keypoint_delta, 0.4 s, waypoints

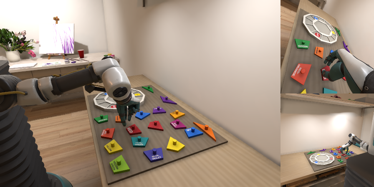R -69 353 555, -1 100 0, 20 0 98, 22, tips 15 28 124, 24 66 125, 6 66 125, -10 40 66, -22 39 60. Base. Camera 407, -1 39 92, 100 3 0

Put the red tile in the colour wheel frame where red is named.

R527500489502501500502501500t500500500i499500500m500500500r500500500l500500500
